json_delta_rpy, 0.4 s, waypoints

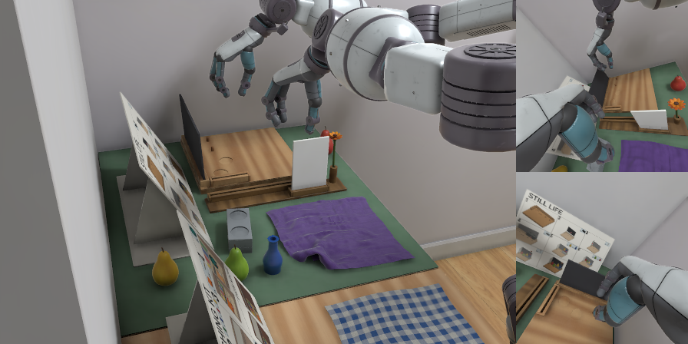R 901 -306 234, 1 2 -100, 97 22 1, 22, tips 22 37 154, 30 79 155, 6 79 155. L 727 -55 269, -1 2 -100, -82 58 2, 61, tips 22 -17 153, 30 -97 155, 6 -98 155. Base. Camera 705 1078 807, 8 -85 -51, -100 -10 1

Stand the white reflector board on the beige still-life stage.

{"right": {"position": {"x": -90.8, "y": -23.8, "z": -2.4}, "rotation": {"roll": -0.8, "pitch": 0.4, "yaw": -7.1}, "thumb": {"thumb_x": 0.0, "thumb_y": 0.1, "thumb_z": 0.0}, "middle": {"middle_x": 0.0, "middle_y": 0.1, "middle_z": 0.0}}, "left": {"position": {"x": -24.0, "y": -56.8, "z": -37.8}, "rotation": {"roll": -0.2, "pitch": 0.8, "yaw": -16.5}, "grip": 0.30, "thumb": {"thumb_x": 0.0, "thumb_y": -14.5, "thumb_z": 0.0}, "index": {"index_x": 0.0, "index_y": 12.9, "index_z": 0.0}, "middle": {"middle_x": 0.0, "middle_y": 13.2, "middle_z": 0.0}}, "base": {"forward": -0.1, "left": -0.1, "turn_left": 0.0}}
